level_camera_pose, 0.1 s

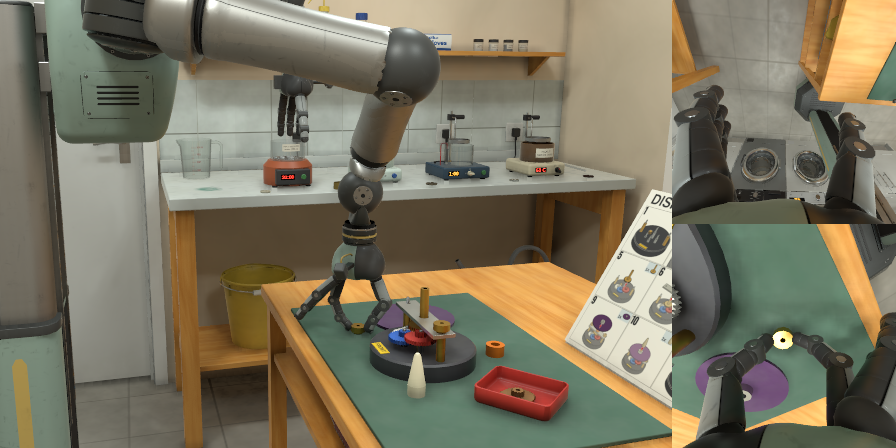R 41 443 1181, -1 100 -1, -95 0 31, 20, tips 0 -21 145, 23 101 130, 0 17 146, -23 102 130. L -91 155 1671, 0 100 0, 28 0 -96, 126, tips 0 76 145, 23 -74 147, 0 -74 147, -23 -74 147. Base. Camera 1320, 0 22 98, 100 -1 0
R510611545499600499405500531020t500500500i500500500m500500500r500500500 L477539668500600500528500404126t500500500i500500500m500500500r500500500 B500500500

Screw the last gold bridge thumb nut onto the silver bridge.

R510611545499600499405500531003t500521491i500494505m500471485r500495504
